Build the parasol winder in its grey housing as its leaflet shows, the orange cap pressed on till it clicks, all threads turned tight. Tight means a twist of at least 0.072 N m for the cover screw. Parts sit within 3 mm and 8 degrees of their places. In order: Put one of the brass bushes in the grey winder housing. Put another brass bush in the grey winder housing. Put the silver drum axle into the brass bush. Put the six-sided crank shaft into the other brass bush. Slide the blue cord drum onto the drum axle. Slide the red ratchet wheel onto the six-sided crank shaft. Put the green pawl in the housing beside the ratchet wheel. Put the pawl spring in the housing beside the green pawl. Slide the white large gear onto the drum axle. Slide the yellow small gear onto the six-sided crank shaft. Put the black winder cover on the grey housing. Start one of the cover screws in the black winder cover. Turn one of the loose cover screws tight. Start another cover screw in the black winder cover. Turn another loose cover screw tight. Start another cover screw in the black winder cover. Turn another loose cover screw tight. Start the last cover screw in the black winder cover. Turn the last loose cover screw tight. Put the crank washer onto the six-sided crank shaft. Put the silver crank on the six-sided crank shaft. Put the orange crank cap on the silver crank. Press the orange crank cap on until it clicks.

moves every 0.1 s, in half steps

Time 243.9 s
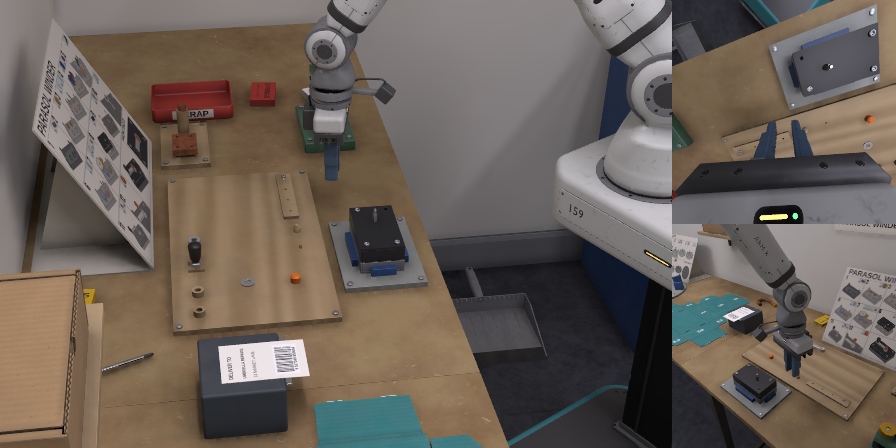C533 R502740649500600500501500400021e557609634

R472502538500404500500
R470502540498402501500
R472504541498402501500
R472506541500402500500
R469506541500402500500
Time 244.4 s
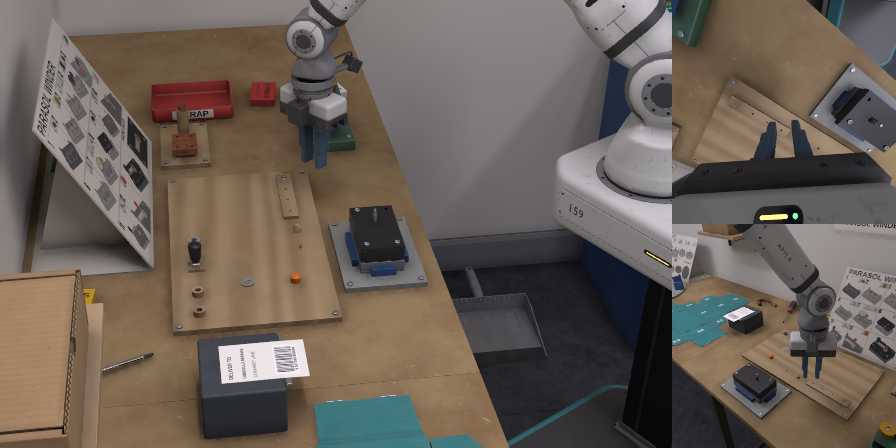C533 R494741660500600500579500439021e553614640

R467508542500402500500
R469510544500402500500
R468514547498404501500
R467518545498404501500
R469524541500412500500
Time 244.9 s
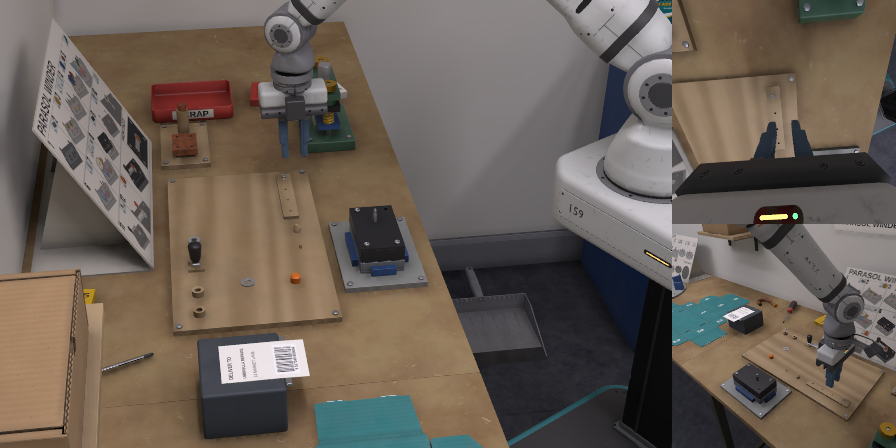C533 R485745672500600499597500525021e548623647

R474528537501422502500
R482532525500438503500
R489530515498454501500
R495524507500468500500
R500518503500480500500
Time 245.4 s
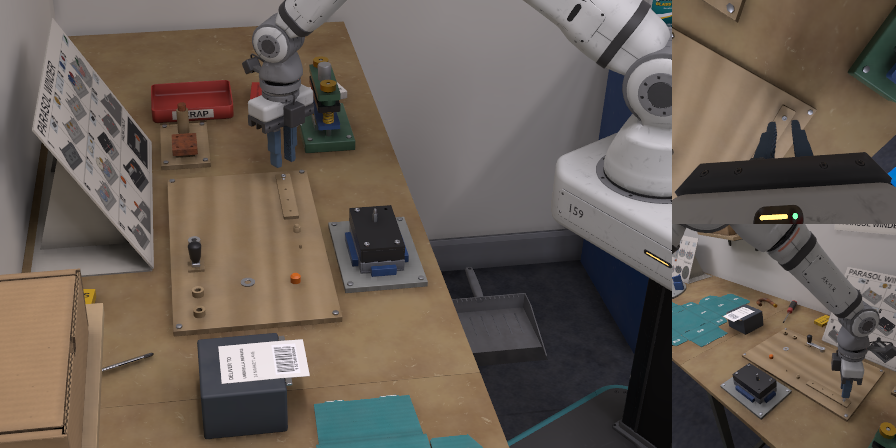C533 R481752678500600500571500570021e544632651

R501512502500490500500
R500508500
hold
hold
hold
hold
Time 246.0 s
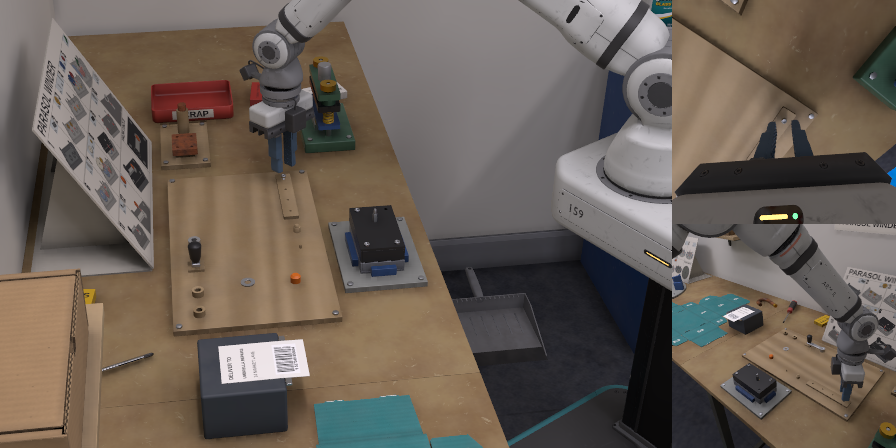C533 R481754678500600500568500573021e543633651

hold
R500510500
R500518500
R500520500
R500516500
R500512500
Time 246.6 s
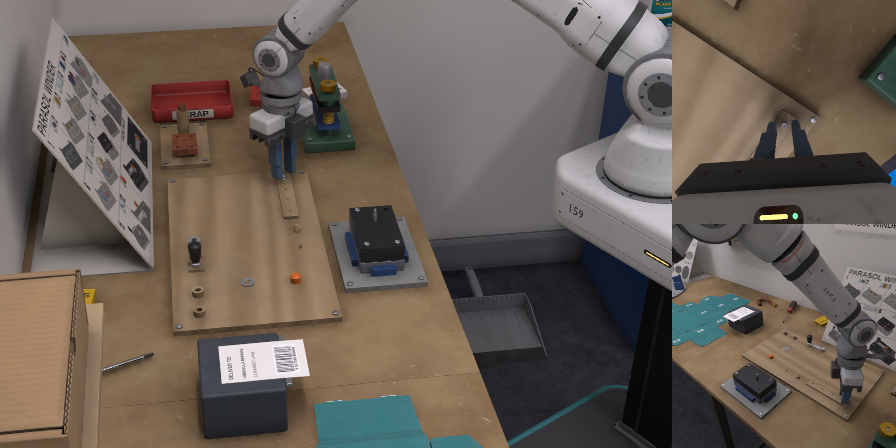C533 R481758678500600500568500573021e542636651

hold
R500502500
R500500500501500502496
hold
R500500500500500500500
